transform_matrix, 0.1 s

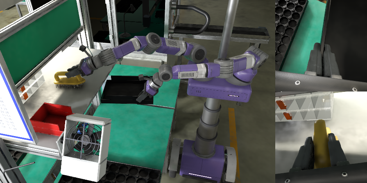R 503 -776 589, 20 -90 -39, -98 -22 0, 30. L 405 -440 399, 11 -61 -78, -99 -17 0, 7. Camera 1401 -167 1234, -77 -22 -60, -25 97 -3
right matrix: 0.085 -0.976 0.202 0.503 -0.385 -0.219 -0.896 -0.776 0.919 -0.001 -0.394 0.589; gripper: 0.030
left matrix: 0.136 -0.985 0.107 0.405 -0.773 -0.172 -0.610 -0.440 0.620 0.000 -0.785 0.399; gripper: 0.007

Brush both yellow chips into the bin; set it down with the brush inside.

right matrix: 0.031 -0.997 0.076 0.469 -0.393 -0.082 -0.916 -0.786 0.919 -0.001 -0.394 0.590; gripper: 0.000
left matrix: 0.137 -0.985 0.105 0.405 -0.771 -0.173 -0.613 -0.440 0.622 0.003 -0.783 0.399; gripper: 0.000
